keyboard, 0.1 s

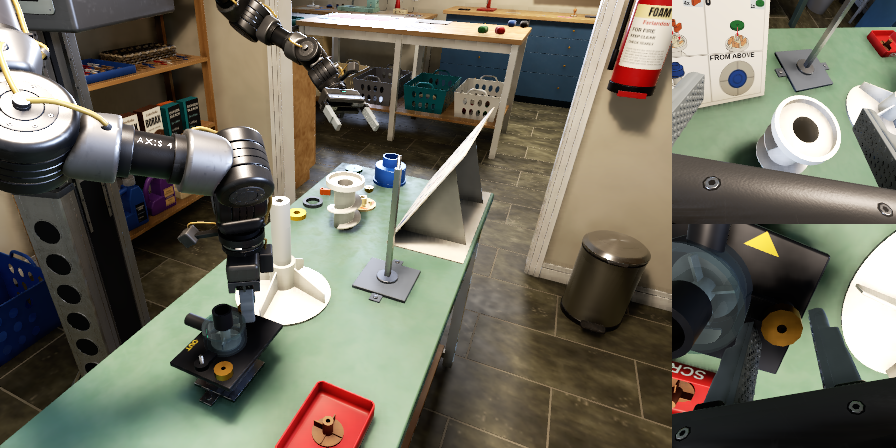R -135 509 589, 0 100 0, -15 0 99, 36. L 62 371 1140, 42 41 -81, -84 -17 -52, 110. Base. Camera 1356, 1 51 86, 100 -2 0

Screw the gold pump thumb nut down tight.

R> a1 w1 q12 z5
